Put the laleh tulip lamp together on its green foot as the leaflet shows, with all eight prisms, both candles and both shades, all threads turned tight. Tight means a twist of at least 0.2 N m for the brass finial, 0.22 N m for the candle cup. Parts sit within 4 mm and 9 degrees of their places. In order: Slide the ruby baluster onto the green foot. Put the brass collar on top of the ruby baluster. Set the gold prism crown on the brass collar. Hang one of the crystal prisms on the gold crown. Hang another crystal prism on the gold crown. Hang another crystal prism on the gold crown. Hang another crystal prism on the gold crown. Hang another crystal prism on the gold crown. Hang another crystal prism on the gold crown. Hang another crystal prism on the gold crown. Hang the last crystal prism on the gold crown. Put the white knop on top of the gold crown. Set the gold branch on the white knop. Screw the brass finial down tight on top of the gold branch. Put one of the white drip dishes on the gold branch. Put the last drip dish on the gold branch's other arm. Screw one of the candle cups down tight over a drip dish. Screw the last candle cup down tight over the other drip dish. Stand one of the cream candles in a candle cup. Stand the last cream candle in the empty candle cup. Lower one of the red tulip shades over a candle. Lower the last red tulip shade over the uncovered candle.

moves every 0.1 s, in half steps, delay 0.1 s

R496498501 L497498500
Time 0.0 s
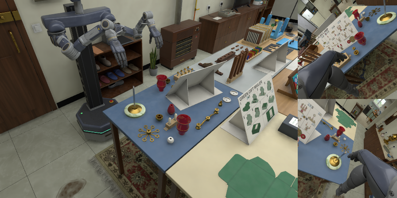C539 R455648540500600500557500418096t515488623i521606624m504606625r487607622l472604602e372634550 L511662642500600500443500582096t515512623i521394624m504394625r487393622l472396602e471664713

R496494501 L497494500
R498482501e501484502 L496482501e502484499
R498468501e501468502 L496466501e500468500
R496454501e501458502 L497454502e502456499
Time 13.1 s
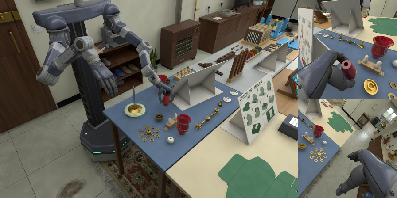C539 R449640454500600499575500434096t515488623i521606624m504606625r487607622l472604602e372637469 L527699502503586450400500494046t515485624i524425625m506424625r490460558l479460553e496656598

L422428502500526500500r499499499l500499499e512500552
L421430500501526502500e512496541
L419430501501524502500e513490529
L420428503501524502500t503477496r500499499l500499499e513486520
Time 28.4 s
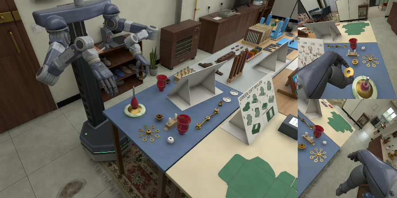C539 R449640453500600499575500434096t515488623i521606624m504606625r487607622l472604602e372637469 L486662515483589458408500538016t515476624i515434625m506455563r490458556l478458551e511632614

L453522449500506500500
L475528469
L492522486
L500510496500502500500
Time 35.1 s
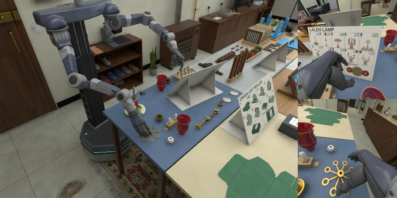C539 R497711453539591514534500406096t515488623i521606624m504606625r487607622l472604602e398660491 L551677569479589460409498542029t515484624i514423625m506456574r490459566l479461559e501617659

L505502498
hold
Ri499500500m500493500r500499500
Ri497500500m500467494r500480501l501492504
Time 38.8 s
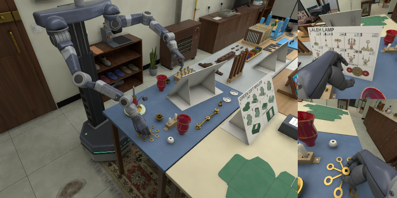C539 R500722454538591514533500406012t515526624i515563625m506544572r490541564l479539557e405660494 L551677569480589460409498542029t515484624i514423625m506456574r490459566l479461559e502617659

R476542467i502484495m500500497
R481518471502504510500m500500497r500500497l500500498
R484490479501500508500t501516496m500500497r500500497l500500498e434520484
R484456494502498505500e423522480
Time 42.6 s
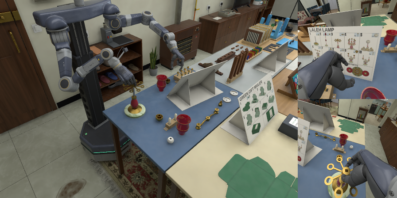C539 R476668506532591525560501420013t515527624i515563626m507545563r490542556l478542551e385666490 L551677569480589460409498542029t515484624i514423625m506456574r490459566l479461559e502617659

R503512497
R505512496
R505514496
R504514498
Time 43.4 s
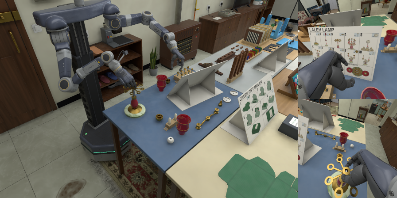C539 R476673506532591525560501420013t514527624i515563626m507545563r490542556l478542551e382668492 L551677569480589460409498542029t515484624i514423625m506456574r490459566l479461559e502617659

R503510497
R504506498
hold
hold
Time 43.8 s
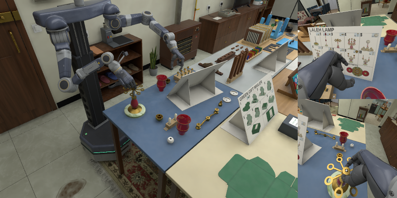C539 R476674506532591525560501420013t514527624i515563626m507545563r490542556l478542551e382669493 L551677569480589460409498542029t515484624i514423625m506456574r490459566l479461559e502617659

R504506498
R503520497
R503538497e471520519
R505554496e462526528
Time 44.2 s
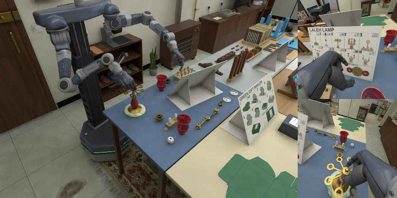C539 R476677506532591525560501420013t514527624i515563626m507545563r490542556l478542551e381670494 L551677569480589460409498542029t515484624i514423625m506456574r490459566l479461559e502617659

R505564496e458532538
R504556498
R504540498
R504524498
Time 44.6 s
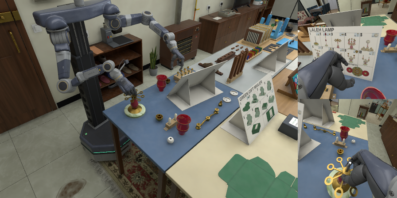C539 R476688506532591525560501420013t514527624i515563626m507545563r490542556l478542551e376673498 L551677569480589460409498542029t515484624i514423625m506456574r490459566l479461559e502617659

hold
hold
Rt502512497i502488497r500501500 L516510512505500496500t500496500i500504500
R503508497t501504499i501496499 L526518530512500492500t500489500i500511500
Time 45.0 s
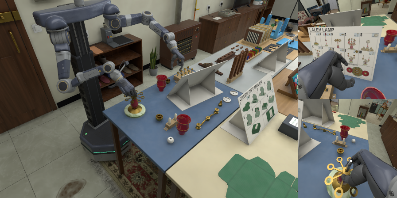C539 R476690506533591525560501420013t514527624i515563626m507545563r490542556l478542551e375674499 L552677570480590460409498542029t515484624i514423625m506456574r490459566l479461559e502617659

Rt500499500i500501500r500499500 L537528549520500491500t500496500i501504500
R503506497t500498500i500502500r500499500 L547536560526500489500i500502500
R499496494t500497500i500503500 L551540565527500486500t500497500i500504500e469466544
R495482489t500496500i500504500 L550542568528500485500t500497500i500504500e469464544
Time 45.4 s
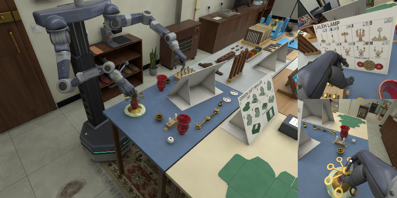C539 R476689506532591525560501420016t515525624i515566626m507545563r490542556l478542551e375674499 L559684582487596475409499542021t515478624i515429625m507456574r490459566l479461559e501616660

R487468480t500493500i500508499m500499505r500500503l500499503 L548544564528502485500t500496500i500504500e472470541
R477462469t500496500m500499506r500499503 L543544557525502487500t500499500i500502500
R464472444t500498500m500500506r500499507l501498506 L536540541519500489500t501494499i501507499m500500499r500500499l500499499
R453488420i500501500m500500506l500499503e434504510 L527534525516500491500t500499500i500502500m499500500r500501500l501500500
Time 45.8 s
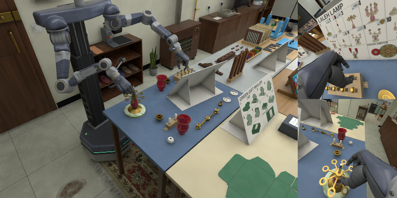C539 R471681500532591525560501420025t515519624i515573625m507544567r490541559l478541553e374673497 L568693597497600495410500543015t515475624i515433625m507456574r490459566l479461559e502615659

R449502407501498502500m500500505 L516522511t501494499i501507499m500500499r500500499l500500499
R450512402m500499504r500500502l500500502 L510508502t499501501i499497501m500500501r500500501l500500501
R450518402r500500502 Li499497500
R450520402m500500501r500500502e435508527
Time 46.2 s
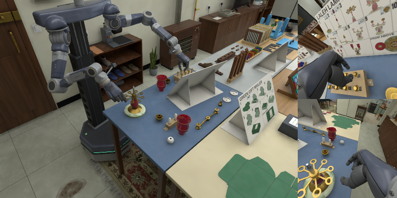C539 R459681480532591525560501420024t515519624i515574625m507544573r490540564l478540557e364672496 L570697599500600500410500543009t515471624i515437625m506456574r490460565l478461559e503616657

R450522402l501500502e438504523 Lt500501500i500498500
R450522402r500500501e444502521
R450522402e447500519
R449522400e451498518
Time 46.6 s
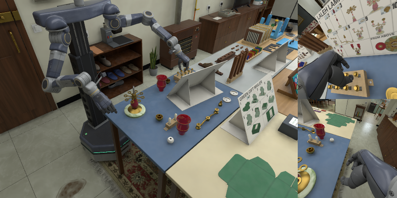C539 R447685460532591525561501420025t515519624i515574625m507544574r490540566l479539559e355670495 L570697599500600500410500543013t515473624i515434625m506456575r490459566l478461560e503616657

R449522400e456496513
R450522404e458494510
R460518419
R471514441
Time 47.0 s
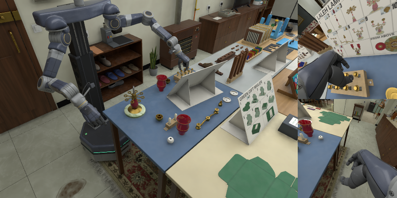C539 R436688439532591526561501420025t515519624i515574625m507544574r490540566l479539559e352665491 L570697599500600500410500543013t515473624i515434625m506456575r490459566l478461560e503616657

R485510467
R496508486
hold
hold
hold
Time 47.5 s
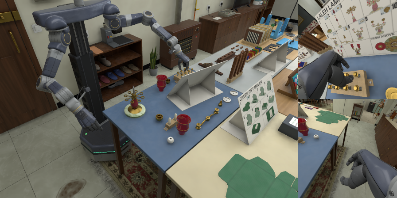C539 R433689434532591525560501420025t515519624i515574625m507544574r490540566l479539559e351664489 L570697599500600500410500543013t515473624i515434625m506456575r490459566l478461560e503616657

hold
R504506494
L510504502
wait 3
L508522499502498499500
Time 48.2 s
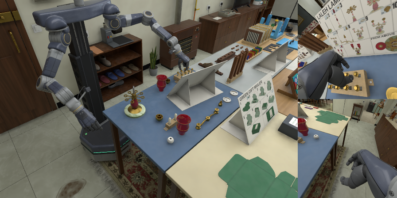C539 R433689434532591525560501420025t515519624i515574625m507544574r490540566l479539559e351664489 L570697599500600500410500543013t515473624i515434625m506456575r490459566l478461560e503616657

L505544498
L508552499
L511548500
L509530500
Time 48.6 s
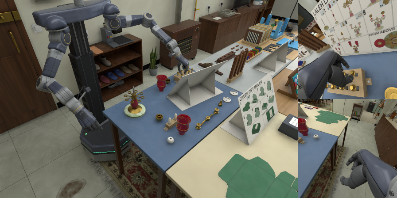C539 R433689434532591525560501420025t515519624i515574625m507544574r490540566l479539559e351664489 L570704599500600500409500542013t515473624i515434625m506456575r490459566l478461560e503621656

L509512500
R501506493
hold
hold
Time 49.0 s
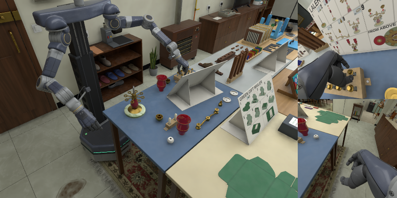C539 R433689434532591525560501420025t515519624i515574625m507544574r490540566l479539559e351664489 L570707599501600500409500542013t515473624i515434625m506456575r490459566l478461560e503623655

hold
hold
L507504501
hold
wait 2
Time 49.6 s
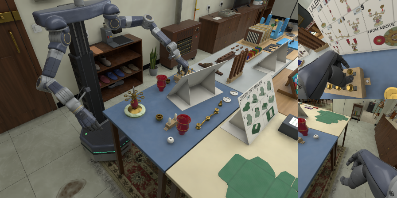C539 R433689434532591525560501420025t515519624i515574625m507544574r490540566l479539559e351664489 L569707599500600500409500542013t515473624i515434625m506456575r490459566l478461560e503623655

Lt500494500i500505500
hold
Li500505500
Lt500495500i500506500
Lt500499500i500502500
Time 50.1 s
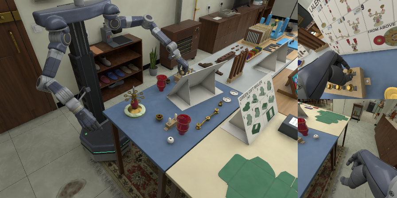C539 R433689434532591525560501420025t515519624i515574625m507544574r490540566l479539559e351664489 L569707599500600500409500542005t515467624i515439626m506456575r490459566l478461560e503623655

Lt501493498i501507498m500500498r500500499l501500499
Lt501487495i502512495m500500497r500500497l501500497
Lt502484494i503515494
L508502499m500500497r500500497e475472546
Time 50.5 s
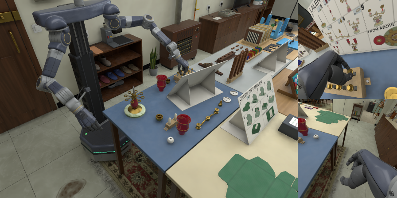C539 R433689434532591525560501420025t515519624i515574625m507544574r490540566l479539559e351664489 L569707599501600500409500542001t515465624i516442625m506456572r490459564l479461558e503623655

L508496499t502485495i503515495m500500497r500500497l501500498e477466546
L508474499m500500497l501500498
R502506495 L506452499m500500497r500500497l500500498
L500434500500508500500i501515494m500500497r500500497l500500498
